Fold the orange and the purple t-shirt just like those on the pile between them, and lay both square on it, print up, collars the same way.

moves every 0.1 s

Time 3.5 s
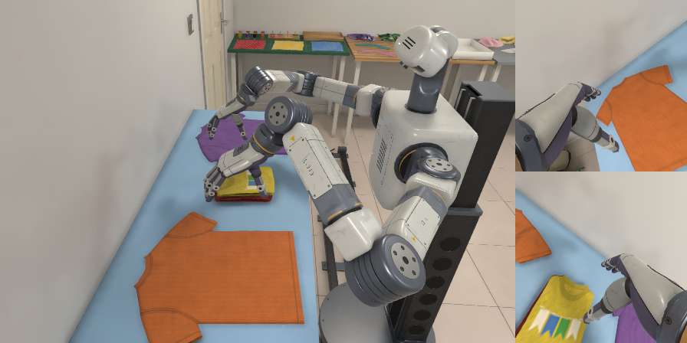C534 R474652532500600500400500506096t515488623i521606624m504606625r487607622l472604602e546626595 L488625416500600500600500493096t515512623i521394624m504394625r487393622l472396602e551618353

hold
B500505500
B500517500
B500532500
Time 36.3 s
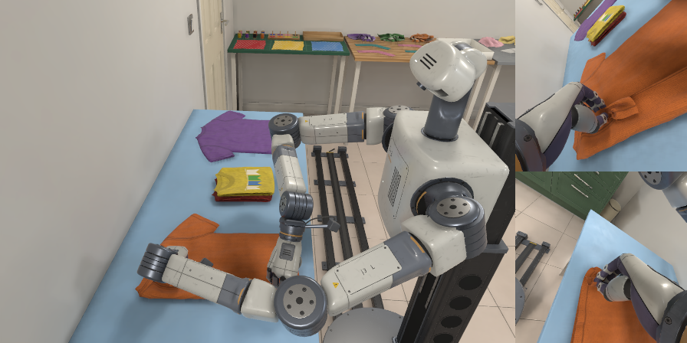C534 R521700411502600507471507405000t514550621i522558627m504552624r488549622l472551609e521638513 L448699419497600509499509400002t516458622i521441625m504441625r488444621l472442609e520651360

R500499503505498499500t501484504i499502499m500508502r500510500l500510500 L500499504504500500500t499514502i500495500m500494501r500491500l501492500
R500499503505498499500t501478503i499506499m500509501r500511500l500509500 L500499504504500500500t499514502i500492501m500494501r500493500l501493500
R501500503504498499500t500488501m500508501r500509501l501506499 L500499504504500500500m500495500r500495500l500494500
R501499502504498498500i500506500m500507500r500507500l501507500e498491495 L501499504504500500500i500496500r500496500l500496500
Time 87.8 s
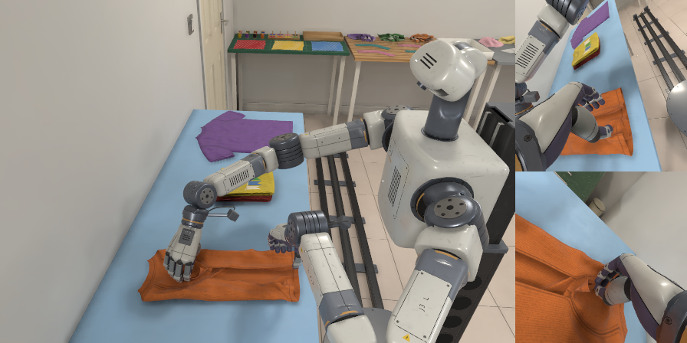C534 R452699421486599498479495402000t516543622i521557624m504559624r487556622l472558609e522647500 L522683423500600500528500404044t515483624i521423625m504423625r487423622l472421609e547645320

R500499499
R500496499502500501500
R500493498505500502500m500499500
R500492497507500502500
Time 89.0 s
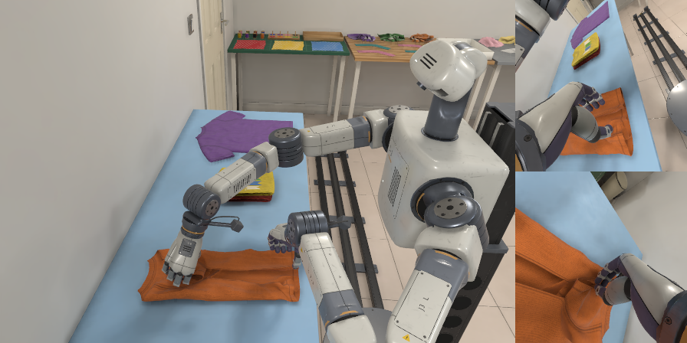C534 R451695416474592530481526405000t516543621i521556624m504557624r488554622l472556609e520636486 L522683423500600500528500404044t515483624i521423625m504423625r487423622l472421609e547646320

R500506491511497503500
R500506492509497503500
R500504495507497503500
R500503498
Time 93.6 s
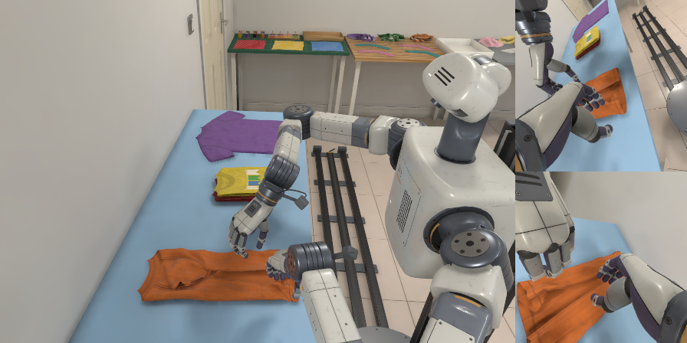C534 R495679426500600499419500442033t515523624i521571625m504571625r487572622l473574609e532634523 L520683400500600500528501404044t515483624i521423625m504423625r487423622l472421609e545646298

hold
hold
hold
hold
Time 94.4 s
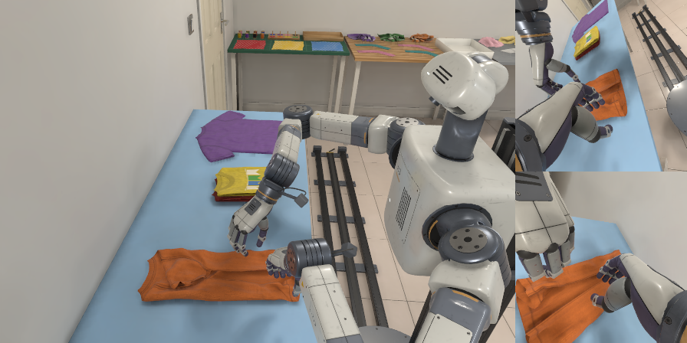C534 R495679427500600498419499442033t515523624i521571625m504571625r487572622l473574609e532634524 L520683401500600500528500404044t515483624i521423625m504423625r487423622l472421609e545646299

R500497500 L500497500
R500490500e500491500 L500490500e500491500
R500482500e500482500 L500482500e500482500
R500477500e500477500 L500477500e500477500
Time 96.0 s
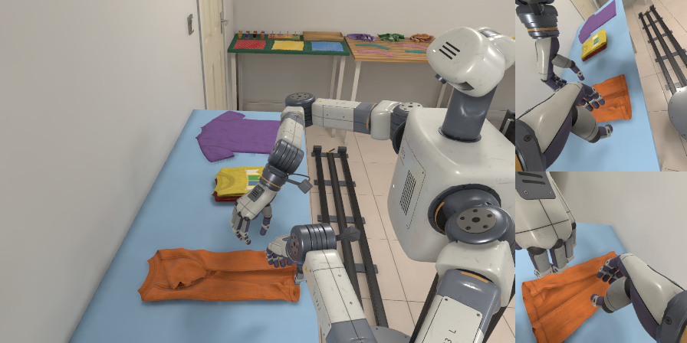C534 R498670429501600497417499445035t515522624i521572625m504572625r487572622l473574609e534625526 L520673402501600501535501406044t515483624i521423625m504423625r487423622l472421609e546636299

R520518516497508499500i500501500m500501500r500501500l500502500 L501513504501486499500t500499500i500501500m500501500r500501500l500501500
R521519517497508498500m500501500r500501500 L501515504502484499500
R522520517497508498500t500499500i500502500m500501500r500501500 L500515504502483498500
R522520516496508499500i500501500m500501500l500501500 L501516504502483498500
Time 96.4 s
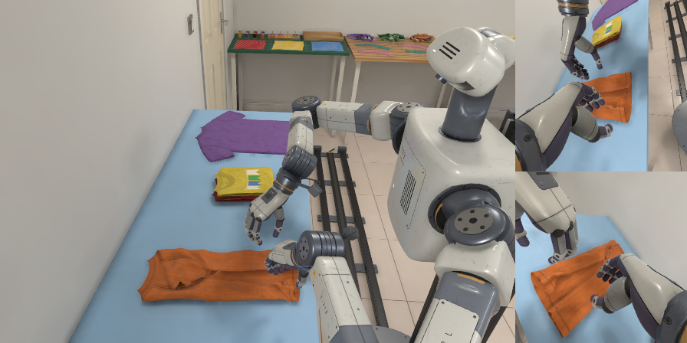C534 R507678436502600492411498455037t515521624i521573625m504573625r487574622l473576609e542630533 L521679403503600504554501416043t515482624i521424625m504424625r487424622l472422609e547641300

R521521515497508500500t500499500i500501500m500501500r500501500 L501516504502483499500
R519520513497507500500 L501516504503483499500
R517518510498507500500 L501516504503483499500
R515518507499506500500e511510506 L502516503502483500500
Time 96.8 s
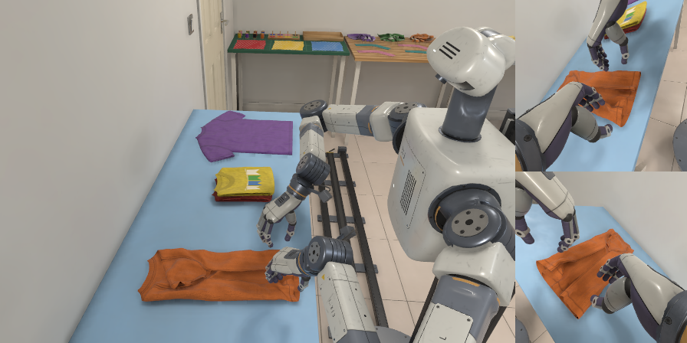C534 R514685441501599488407497463039t514520624i521574625m504574625r487575622l473576609e550637539 L521685405504600508571503430043t515482624i521424625m504424625r487424622l472422609e549648302

R513516505499505501500 L502515502501484500500
R512515504500505501500 L502514502502485500500
R511514503500504501500 L501513502502485501500
R510513502500504501500 L501512502502486501500
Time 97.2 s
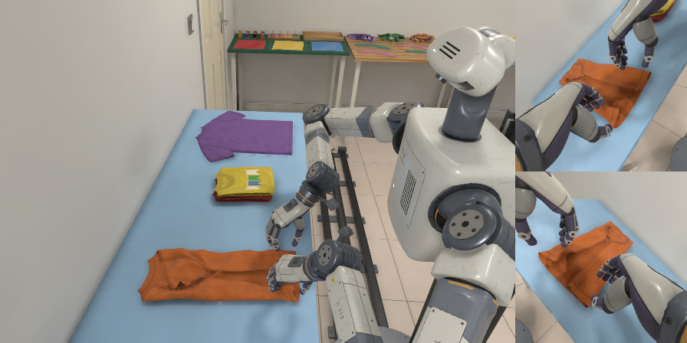C534 R520692443499599487404495471039t514520624i521574625m504574625r487575622l473576609e553641540 L522692406501599512587505450043t515482624i521424625m504424625r487424622l472422609e551656305

R509513502500504501500 L501512502501487501500
R507511501499503502500 L502511502501488501500e502514509
R506509501499502502500 L502509502501490501500
R505507501 L501508501501491501500
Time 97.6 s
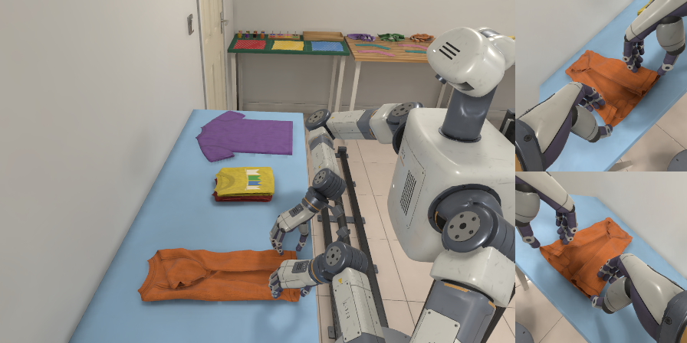C534 R523697443496599486403493476039t514520624i521574625m504574625r487575622l473576609e556646540 L522696407497599514594507466043t515482624i521424625m504424625r487424622l472422609e553662309

R503506500500501501500 L501507501501492501500
R502505500 L501506501500493501500
R501504500500501501500 L501505500500495501500
hold
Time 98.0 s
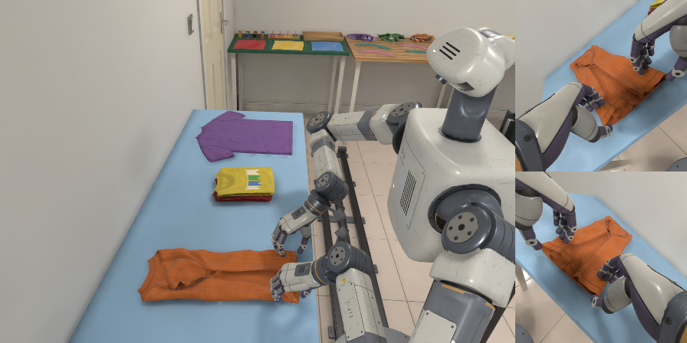C534 R524699443494599486403491477039t514520624i521574625m504574625r487575622l473576609e557648539 L522699407495599514597509476043t515482624i521424625m504424625r487424622l472422609e554666312

R500501500
hold
hold
R500503499 L500503502
R500507498 L500507502
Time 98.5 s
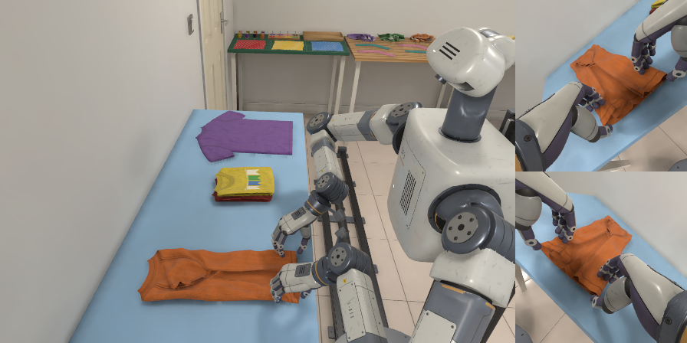C534 R524699443494599486403491477039t514520624i521574625m504574625r487575622l473576609e557648539 L522699407494599514597509476043t515482624i521424625m504424625r487424622l472422609e555666312

R500508499 L501508502
R500505500 L500506500
R500503500 L500503500
hold
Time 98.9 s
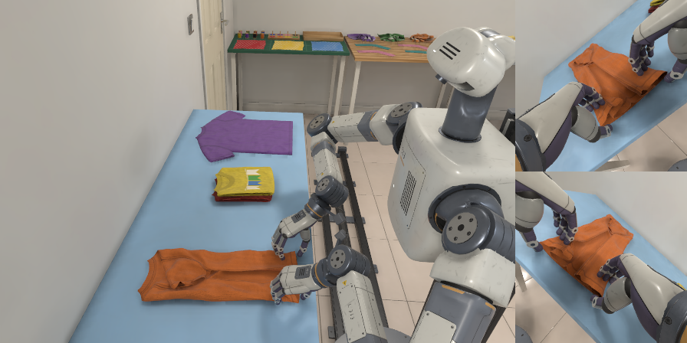C534 R524702443494599486403491477039t514520624i521574625m504574625r487575622l473576609e557649539 L522701408494599514597509476043t515482624i521424625m504424625r487424622l472422609e555667312

hold
Rt501499501
Rm500501500
R499501500t501502500i500499500m500499500r500494500l500494500 L499501500t500498500i500501500r500506500l500506500
R498502500t501507499i500496500m500498500 L497501500t500494500i500504500m500502500
R497502499500500501500t501511498i500494499m500496499r500495500 L496501500500499501500t501489498i500506499m500503499
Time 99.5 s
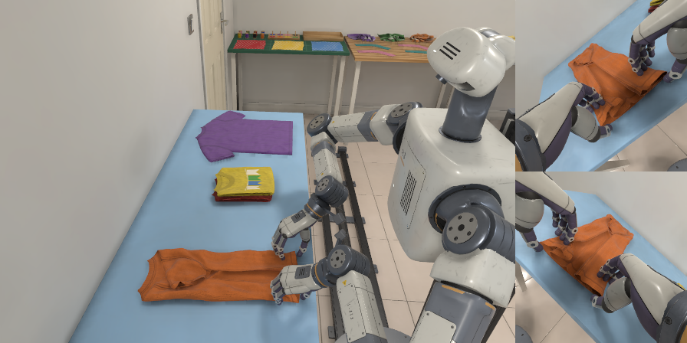C534 R524702443494599486403491477038t515521624i521574625m504574625r487572622l472573609e557649539 L522701408495599514597509476042t515481624i521425625m504424625r487427622l472425609e555667312

R497501499t501513497i499493499m500496499r500497500l500498500 L496501501t501486498i500507499m500504499r500503500l500502500
R497501499499500501500t501511498i499494499m500496500r500497500l500498500 L497501501500500501500t501488498i500507499m500505500r500503500l500503500
R497500500499500502500i500495499m500496500r500497500l500497500 L497500500500500502500i500506499m500504500r500503500l500504500
R498500500t500505499i500496499m500496500r500497500l500497500e499498500 L498500500t500495499i500505499m500505500r500504500l500504500
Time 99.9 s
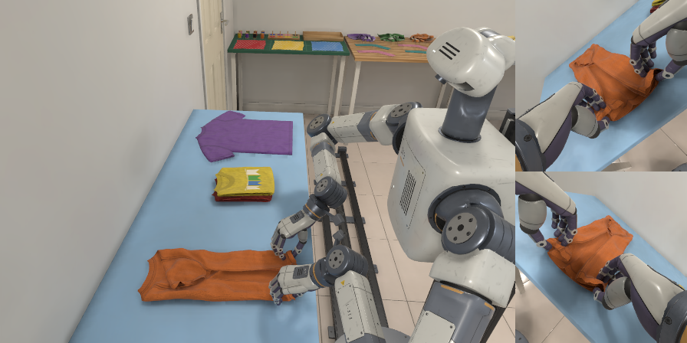C534 R523702442493599486403489477017t516535622i520566624m504569624r487567622l472569609e558650539 L521702408493599514597510476020t516467622i521433624m504430625r487432622l472429609e555668313

R498500499500500501500t500504500i500496500m500497500r500497500l500496500 L498500500501500501500t500496499i499505499m500504499r500504500l500504500
R498500499500500501500t500504499i500497500m500497500r500497500 L498500501501500502500t500496499m500504500r500504500l500504500
R498501500500500502500i500497500m500497500r500497500l500497500 L497500500t500496499i500503500m500503500r500503500
R498501500499500502500t500503500i500497500m500497500r500497500l500497500 L498500501500500502500i500502500r500503500l500503500
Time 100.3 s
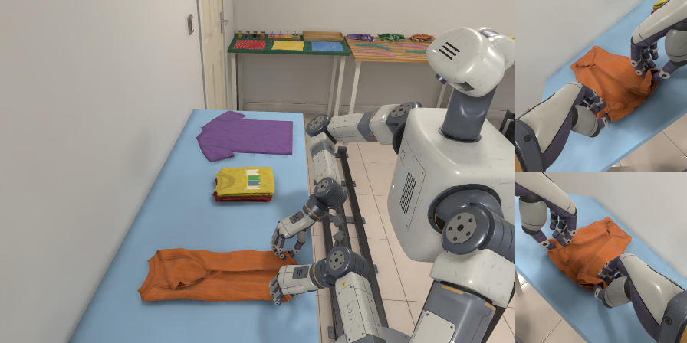C534 R522702442491598486403487477009t516539621i521561624m504564624r487563622l472565609e557650538 L520702409491598515596513477010t516462621i520439623m504435624r487436622l472434609e556668312

R498500500499500502500t500503500i500497500m500497500r500497500l500497500 L497500501500500502500t500497500i500503500m500503500
R498500499499500502500l500497500 L498501501501501503500r500502500l500503500
R498501499500500503500t500504499i500496499m500497500r500497500l500497500 L498501500501500503500t500497500i500503500m500503500r500502500
R498501499500500502500t500504499 L498500500i500503500m500503500r500503500l500503500
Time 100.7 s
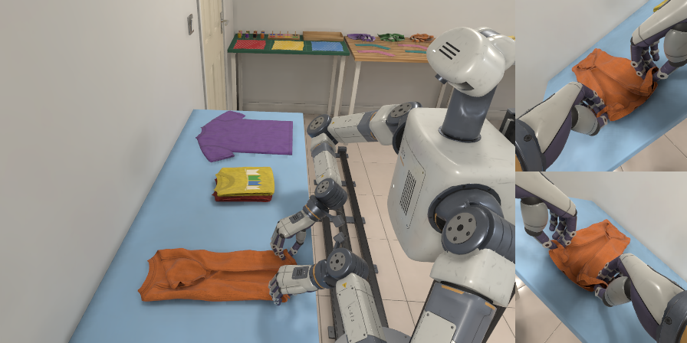C534 R521702442487598484404484477004t516541621i521559624m504561624r487560622l472561609e558650538 L519702409487598516596516476005t516459621i521441624m504438624r487439622l472438609e557668312

R498500500t500504499i500496499m500497500r500498500l500498500 L498500501500500501500t500497499r500503500
R498500500t500505499r500498500l500498500 L497500501t500496499i500504499m500503499r500503500l501503500
R498501500i500496499
R498501499m500498499r500498500l501498500 L499500500t500496499r500502500l500502500
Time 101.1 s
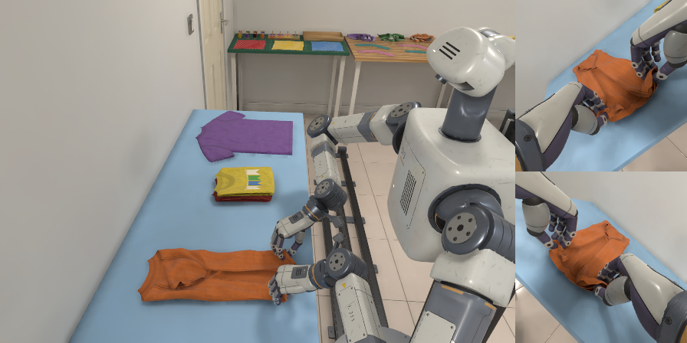C534 R520702442486598484404483477002t516542622i521558624m504559624r487557622l472558609e558650538 L518702409486598516596518477001t516458621i521442624m504441624r487443622l473441609e556668312

Rt500506498i500495499 Lt500496499i500504499m500501500
Rm500498500
Rr500499500l500499500 Lt500496499m500502500
R500500500i499494499m500498500r500499500 Lt500495499i500505499r500501500l500501500
Rt500507497i499494498m500498499l500499500
Rm500497499r500499500 Li500506498m500502499r500502500l500502500
Ri500494498r500499500l500499500 Lt500494498
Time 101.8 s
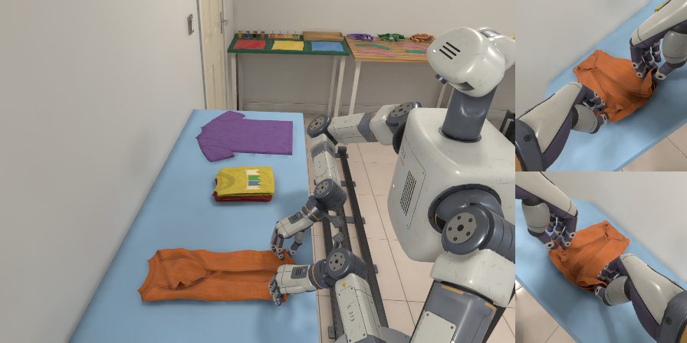C534 R520702442486598484404483477001t516541622i520557625m504557624r487554622l473556609e558650538 L518702409486598516596518477000t516457622i521443625m504443624r487446622l472444609e556668312

R500500500 Lm500503500
R500498500500500499500 L500497500500500499500i499506498
R500494500500500498500t500508498 L499494500500500498500
R499491501501500497500 L499491500499500497500t500493497i499507498m500502499r500501500l500501500
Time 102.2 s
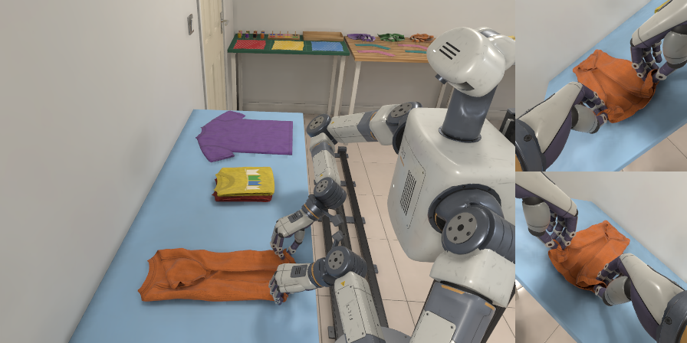C534 R520700442488598485404485477000t516542622i521557625m504556624r487554622l473555609e557650538 L518700409488598515596516477000t516457622i521443625m504444625r487446622l472444609e556668312

R499489501501500496500 L499489500499500496500
R499486500501500495500t500508497i500493498m500497500r500499500l500499500 L500486500499500495500
R500484500501500494500 L499485500499500494500e485492504
R499482500502500493500t500509497r500499500 L499483501498500493500
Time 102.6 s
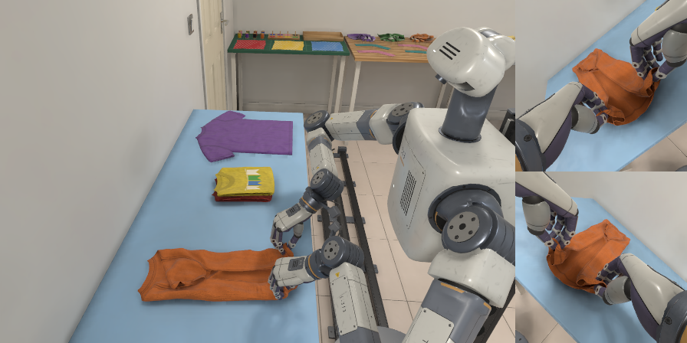C534 R520694442495599486403492477000t516542623i521557625m504556625r487553622l472555609e554646538 L518694409495599514597508477000t516458622i521443625m504444624r487447622l472445609e551666314

R498481500502500492500i499493498r500499500l500499500e486482498 L498481500498500492500
R497479500501500491500m501497499r500499500 L497478500499500491500
R497478500501500490500i499492497r500499500l500499500 L497477499499500490500
R496477501502500490500t501510496r500499500 L497477499499500489500
